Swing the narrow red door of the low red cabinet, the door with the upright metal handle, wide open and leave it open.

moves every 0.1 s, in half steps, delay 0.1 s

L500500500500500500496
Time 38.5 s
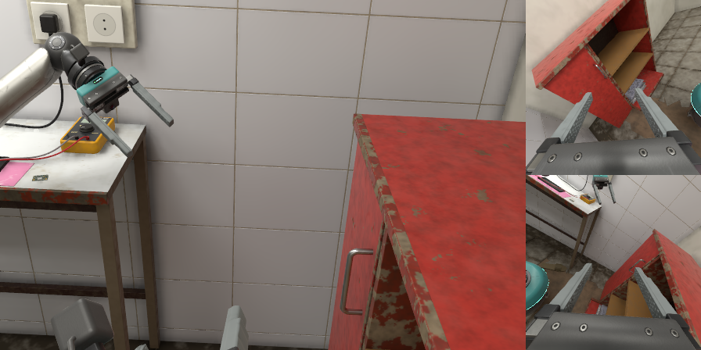C529 R490588337503540591590460515080e433597261 L457594457573546450432538437080e368600450

L508510490498498501500
L523526476497496502494
L543542462497492502500
L557554451495488503493
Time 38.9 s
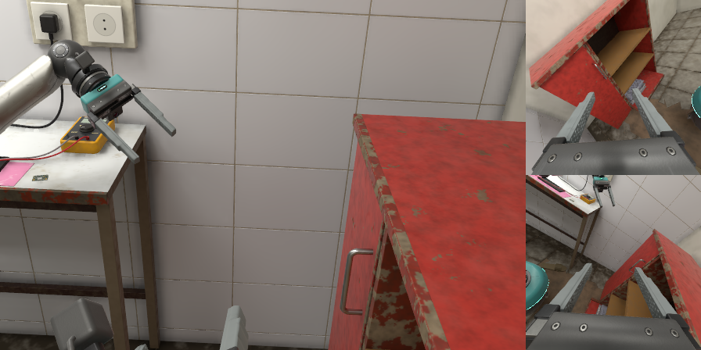C529 R490588337503540591590460515080e433597261 L460598454574546451433537435070e368601449

L568560447491486505500
L575558450493484507493
L578556452493482507500
L582554454490482506494
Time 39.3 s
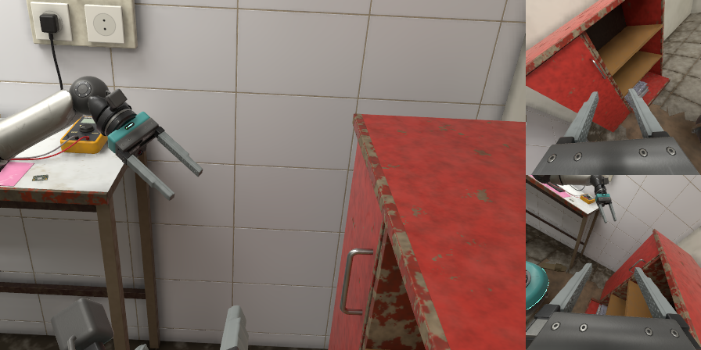C529 R490588337503540591590460515080e433597261 L475610443577547456439530426056e370606446

L587550458490482506500
L589548462491480508493
L591546465489478509500
L593544469489478509496
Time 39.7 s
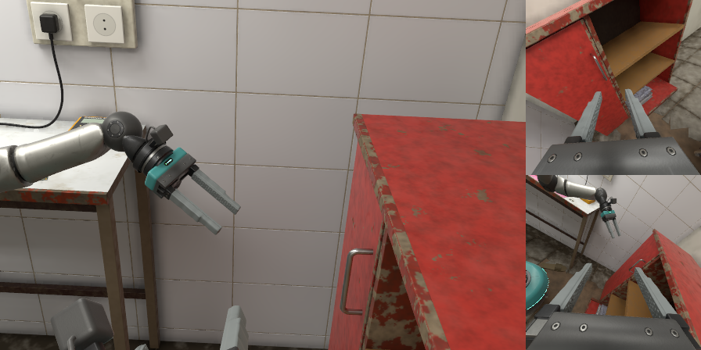C529 R490588337503540591590460515080e433597261 L494621434580548463449521416043e381611445

L594542470489476509500
L597542471487476510500
L596538474487476510500
L595534479487474510500
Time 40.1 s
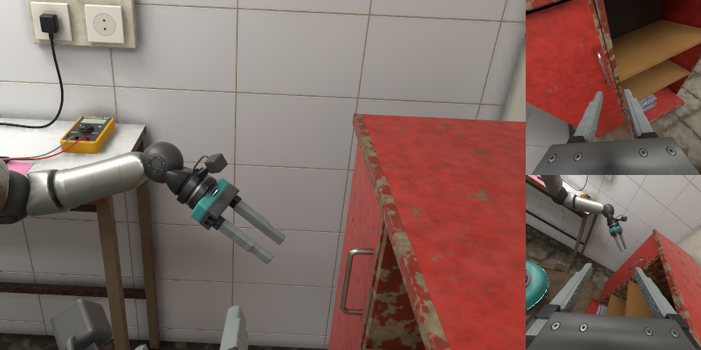C529 R490588337503540591590460515080e433597261 L515631427582550472463509408039e399617440

L579528484489478509500e580522432
L558520488493484507500e562518434
L534512491495490503500e537510454
Le515504479
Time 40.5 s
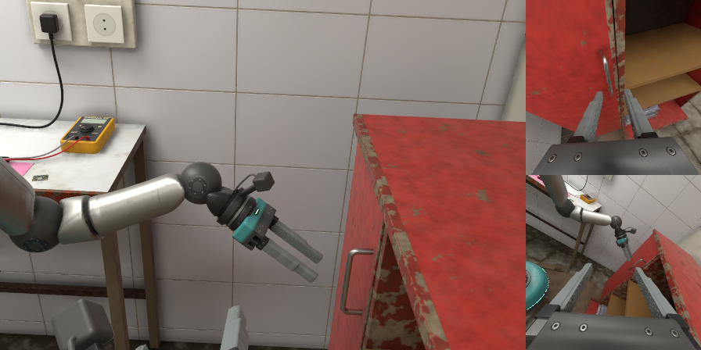C529 R490588337503540591590460515080e433597261 L530636424582553480476501403039e416621427

hold
L501500502
hold
hold
L507504500
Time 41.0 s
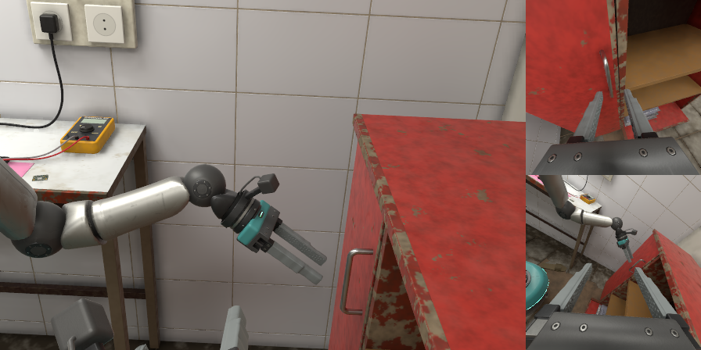C529 R490588337503540591590460515080e433597261 L531636424583553480477500403039e418621424

L522510501
L536516501
L547518500501498502500
L547516497
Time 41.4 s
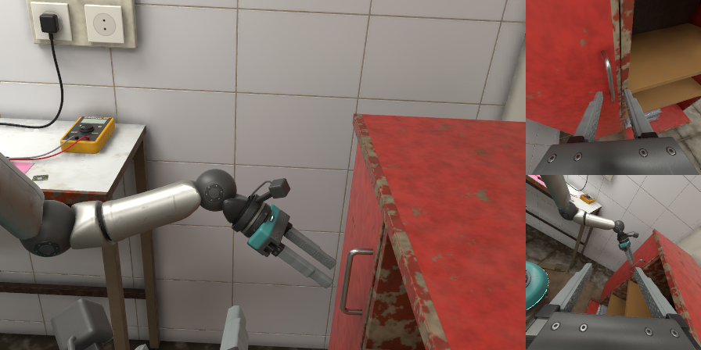C529 R490588337503540591590460515080e433597261 L537639424583553480477500403039e421620423

L541512494500500500460
L533508496
L525506494
L514502496
